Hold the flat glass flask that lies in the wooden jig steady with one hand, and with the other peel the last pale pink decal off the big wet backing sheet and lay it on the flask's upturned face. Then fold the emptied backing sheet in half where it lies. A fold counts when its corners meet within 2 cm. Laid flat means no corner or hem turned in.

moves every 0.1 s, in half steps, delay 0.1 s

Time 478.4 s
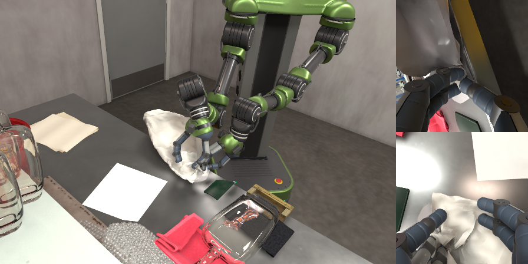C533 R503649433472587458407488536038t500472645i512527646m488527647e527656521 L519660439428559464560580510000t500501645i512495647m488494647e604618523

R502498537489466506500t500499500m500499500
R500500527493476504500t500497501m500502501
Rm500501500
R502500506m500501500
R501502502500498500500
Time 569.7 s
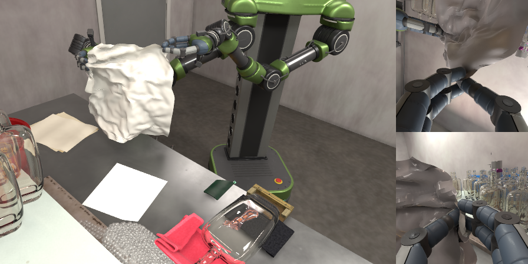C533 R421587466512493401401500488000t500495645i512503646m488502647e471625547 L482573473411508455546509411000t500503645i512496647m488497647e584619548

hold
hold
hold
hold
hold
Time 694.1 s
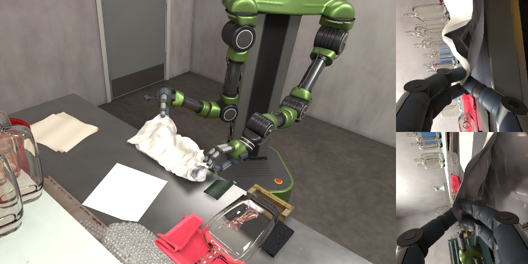C533 R477643488507520402499598520000t500490647i512504648m488505648e549678576 L522655438415506447516598485000t500508645i512497646m488498647e619650538

Rt500516492i500487493m500487493
Rt500519490i500484492m500484492
hold
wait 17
R499502509497494499500
R492506515494490500500
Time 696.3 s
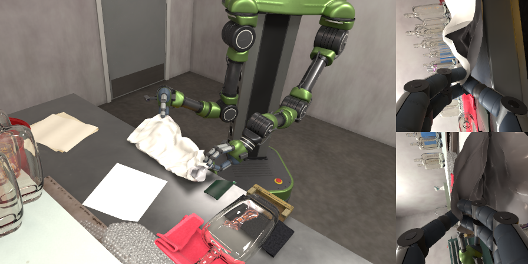C533 R477643488507520402499598520000t500492646i512503647m488504647e549678576 L522655438415506447516598485000t500508645i512497646m488498647e619650538

R488510521491486499500
R487510523489484499500
R487510525489484499500
R489510525489484499500
R487512525489484499500
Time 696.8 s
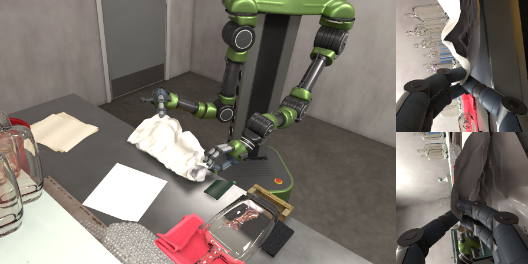C533 R475645492516514402498599514000t500492646i512503647m488504647e545678575 L522655438415506447516598485000t500508645i512497646m488498647e619650538

R488512523489484497500
R488512523489486497500
R490514522491486497500
R492514521493488498500
R492514521493488498500
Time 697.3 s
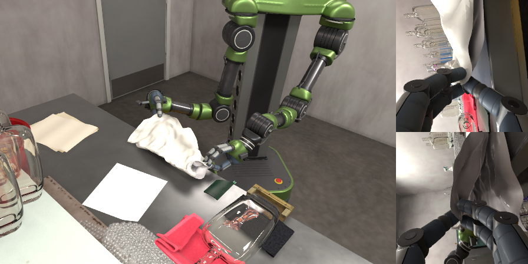C533 R473648496527507404498600507000t500492645i512503647m488504647e540678574 L522655438415506447516598485000t500508645i512497646m488498647e619650538

R491514524493488498500
R491516524491488499500
R491516524493486498500
R490514522493488498500
R494510519495490497500i500486493
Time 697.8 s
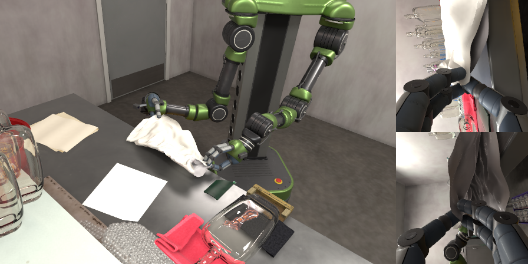C533 R472651500535502406499600502000t500492645i512503647m488504648e536677573 L521655439415506447516598485000t500508645i512496646m488498647e618650538

hold
hold
hold
hold
hold
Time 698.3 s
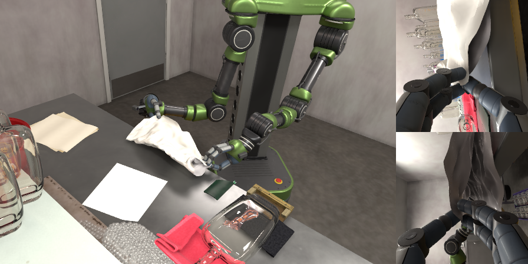C533 R471652501538500407500600500000t500493645i512503647m488505648e534677573 L521655439415506448516598485000t500508645i512496646m488498647e618650538

hold
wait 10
R501500504
R504502501
R508504498
R510504497
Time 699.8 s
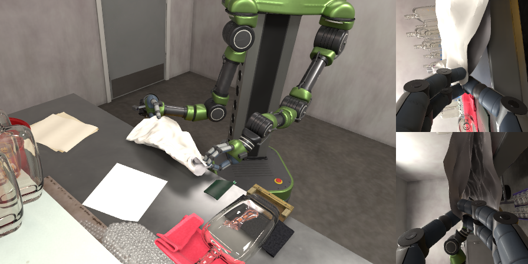C533 R471653501538500407500600500000t500493645i512503647m488505648e534677573 L521655439415506448516598485000t500508645i512497646m488498647e618650538

R508502498
hold
hold
hold
hold
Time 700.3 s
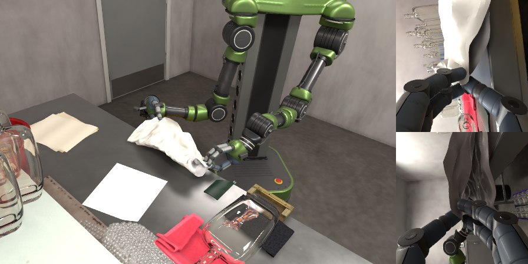C533 R473653500538500407500600500000t500493645i512503647m488504648e535677573 L522655439415506447516598485000t500508645i512497646m488498647e619650538

hold
R506500498
R509500495
R509500495
hold
hold
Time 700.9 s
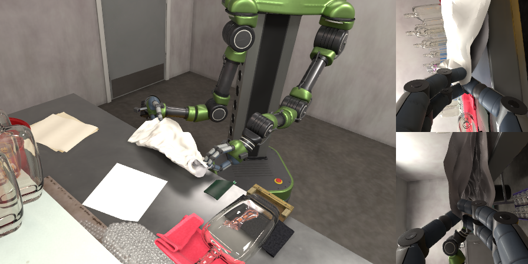C533 R473654499538500407500600500000t500493645i512503647m488504648e536677573 L522655438415506447516598485000t500508645i512497646m488498647e619650538

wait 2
R501496502t500511494i500492495m500491494
R501494502t500492499i500511500m500510499
R501492502t500479500i500526500m500527499
R501492502t500471502i500532501m500525500
Rt500476501i500526500m500525500
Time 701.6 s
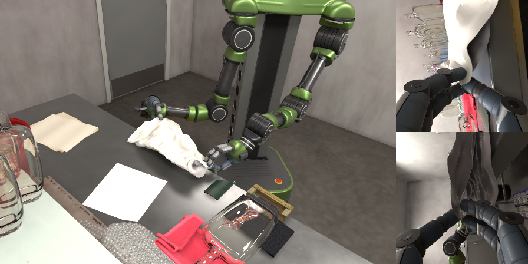C533 R473653499538500407500600500008t500486644i512511646m488512647e536677573 L522655438415506447516598485000t500508645i512497646m488498647e619650538

R501494502i500514499m500513499
R501492504t500495500m500507500
R500490506503502501500i500501500
R499488509505502503500m500501500
R499488511508504504500
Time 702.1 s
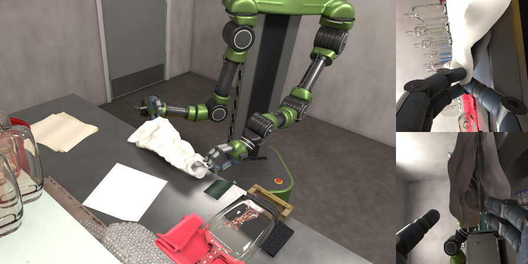C533 R473652499538500407500600500056t500463646i512536646m488536647e536677573 L522655438415506447516598485000t500508645i512497646m488498647e619650538

R499488511510504505500
R497488511510504505500
R497488511509504503500
R495490516509506503500
R495492523509510503500
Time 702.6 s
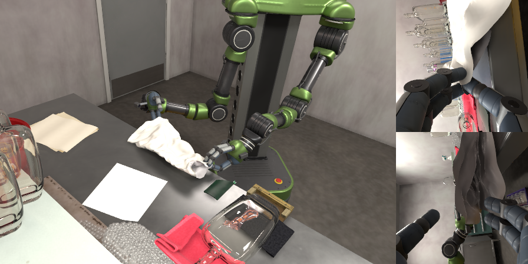C533 R473650501535507407497600506056t500463646i512536647m488536647e536677574 L522655438415506447516598485000t500508645i512497646m488498647e619650538

R494494527509512503500
R494494527509512503500
R492492528509512503500
R494494525509512503500
R496494520
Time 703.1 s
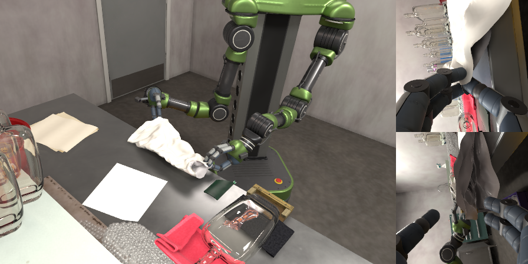C533 R471649506528514405496599514056t500463646i512536647m488536647e538677575 L522655438415506447516598485000t500508645i512497646m488498647e619650538

hold
hold
hold
hold
R511504509498512501500t500492500i500509500m500508500
R520508517494522502500t500487500i500513500m500513500
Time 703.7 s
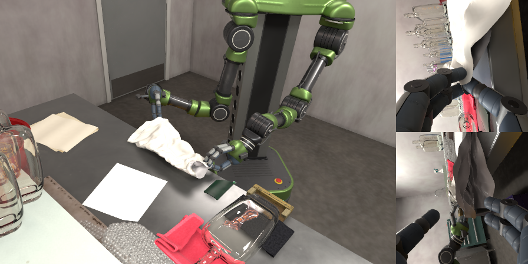C533 R470649508524517404496599517056t500463646i512536647m488536647e539678576 L522655438415506447516598485000t500508645i512497646m488498647e619650538

R528514522492530502500
R533514523490534503500
R533514523490534503500
R532514521491536505500
R531514511492536507500
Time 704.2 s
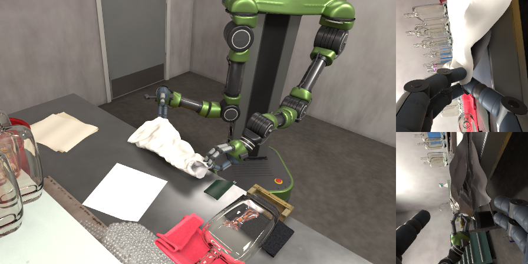C533 R474652511506513401497599513081t500450646i512548647m488548647e555678577 L522655438415506447516598485000t500508645i512497646m488498647e619650538

R531512498494536508500
R530512488494536508500
R529510484494536508500
R530510484494536508500
R530510484495536510500
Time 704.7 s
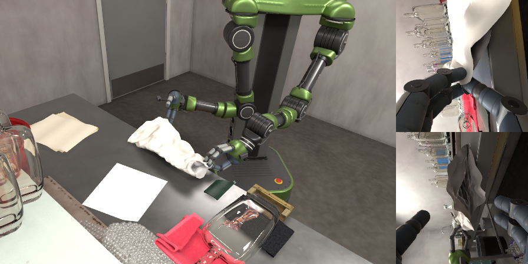C533 R480654511480508402495599509081t500450646i512548647m488549647e575675581 L522655438415506447516598485000t500508645i512497646m488498647e619650538

R530512484495536510500
R530512484495538510500
R530512484494538508500
R527512487496534508500
R518508492497522505500
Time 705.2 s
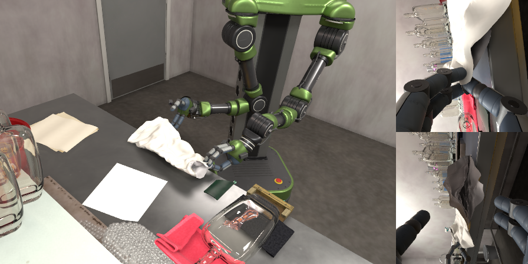C533 R485656507456502410490599507081t500450646i512548647m488549647e587670593 L522655438415506447516598485000t500508645i512497646m488498647e618650538

hold
hold
hold
hold
R488500483500502500500
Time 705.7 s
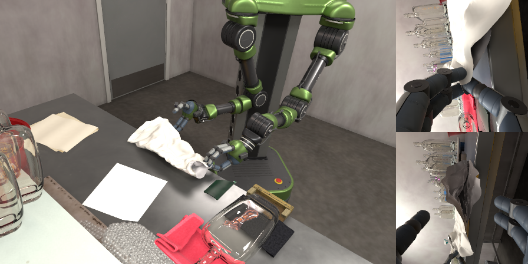C533 R487658506447500415489599508081t500450646i512548647m488549647e588668600 L522655438415506447516598485000t500508645i512497646m488498647e618650538

R476500464
R464500449
R463500445500504500500
R461500443
R462500443
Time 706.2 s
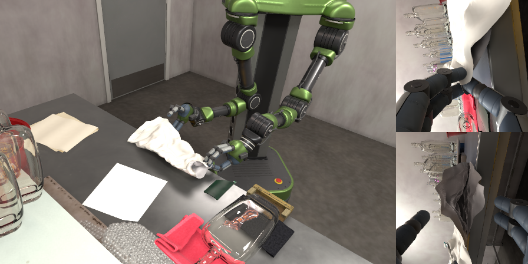C533 R481658498446500416489599508081t500450646i512548647m488549647e580671598 L522655438415506447516598485000t500508645i512497646m488498647e618650538

R461500443500504500500
R464500447
R475500462
hold
R496498495
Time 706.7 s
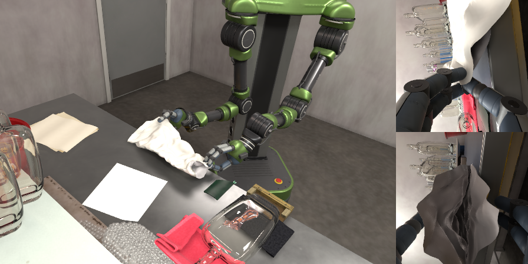C533 R474658488444500417489599508081t500450646i512548647m488549647e568675593 L522655438415506447516598485000t500508645i512497646m488498647e618650538

hold
hold
R501498502501500502500t500508500i500491500m500491500
R501498502501500504500t500511500i500488500m500488500
Rt500511500i500488500m500488500
R503500501501500504500t500512500i500488500m500488500
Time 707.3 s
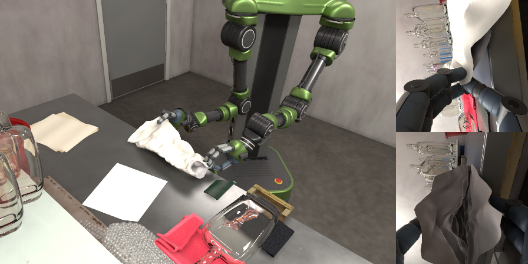C533 R473658487444500417488599508065t500458646i512540647m488540647e568676592 L522655438415506447516598485000t500508645i512497646m488498647e618650538

R503500501501500504500t500512500i500488500m500488500
R503500501503500503500t500512500i500488500m500488500
R503498501503500503500t500513500i500488500m500488500
R501498502503500503500t500513500i500488500m500488500
R501498502501500504500t500505498i500497499m500497499
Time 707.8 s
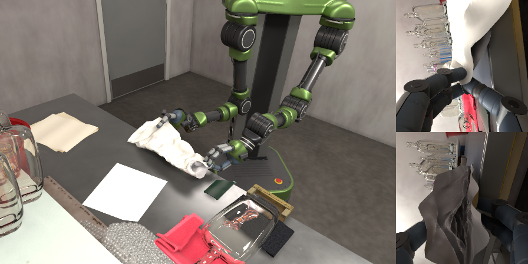C533 R474659487444500417486598510031t500475646i512523647m488524647e568676592 L522655438415506447516598485000t500508645i512497646m488498647e618650538

R501498502501500504500t500511496i500491498m500491498
R503498501501500504500t500517493i500487496m500487496
R503498501501500504500t500517494i500486496m500486496
R503500501504500505500
R501502502504500507500t500504499m500495499
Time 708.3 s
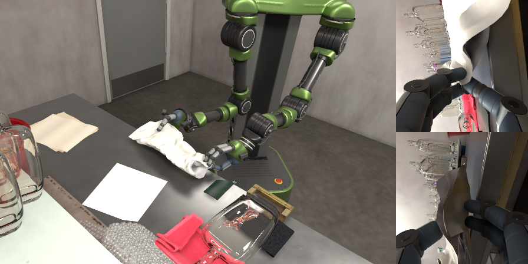C533 R474659487444500417483598511000t500494640i512510644m488509643e568676592 L522655438415506447516598485000t500508645i512497646m488498647e618650538

R501502502504500507500t500499502i500498501m500499501
R501502502504500507500t500497502i500500501m500501501
R501502504504500507500t500496502i500501501m500502501
R501502504504500507500t500497502i500501501m500502501
R501502504505500509500t500497502i500502501m500503501
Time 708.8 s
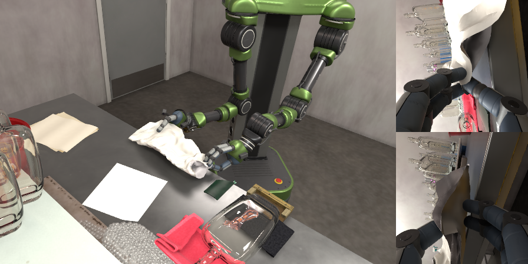C533 R474660487444500417479597515001t500491642i512510645m488509644e568676591 L522655438415506447516598485000t500508645i512497646m488498647e618650538

R501502502504500507500t500497502i500502501m500502501
R503502501505500509500m500502501
R503500501504500507500t500498501
R501500502504500507500t500495501i500505501m500505501
R501502502504500507500t500495501
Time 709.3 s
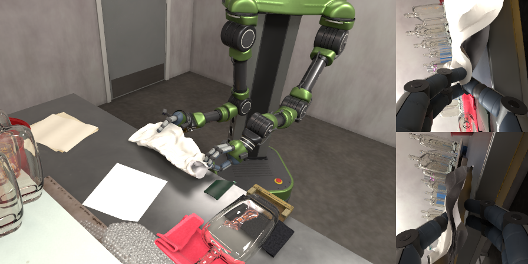C533 R474660487444500417474595518007t500488645i512512646m488512646e568676591 L522655438415506447516598485000t500508645i512497646m488498647e618650538

R501502502504500505500
hold
hold
hold
hold
R501498502508500510500t500504500i500496500m500496500
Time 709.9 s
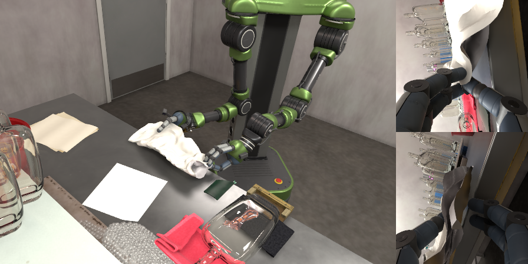C533 R474661487444500417471594520016t500483645i512516647m488516646e568676591 L522655438415506447516598485000t500508645i512497646m488498647e618650538

R501500502513500521500t500505500i500495500
R501500502520500529500t500505500i500495500m500495500
R501500502521502533500t500505500i500495500m500495500
R501500502524502534500t500505500i500495500m500495500
R501500502521502533500t500505500i500495500m500495500
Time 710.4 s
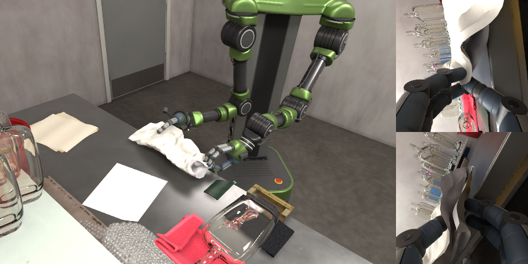C533 R473661487443500418458586529004t500489646i512511647m488511647e568676590 L522655438415506447516598485000t500508645i512497646m488498647e618650538

R501500502516500524500t500505500i500494500m500495500
Rt500506500i500493499m500495500
Rt500506499i500493499m500495500
Rt500503499i500492499m500495500
Rt500506497i500494497m500497498
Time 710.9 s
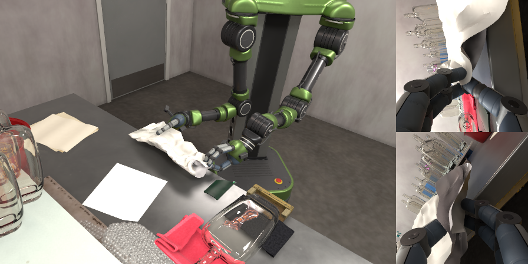C533 R473662487443500418447576537000t500492647i512507648m488505647e567676588 L522655438415506447516598485000t500508645i512497646m488498647e618650538

Rt500514494i500489495m500492496
Rt500521490i500485492m500487493
Rt500522489i500483492m500485493
hold
hold
hold
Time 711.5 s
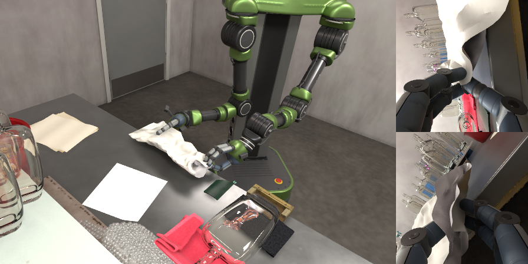C533 R473662487443500418447577537000t500494646i512505648m488505647e567676588 L522655438415506447516598485000t500508645i512497646m488498647e618650538

hold
hold
hold
hold
hold
hold
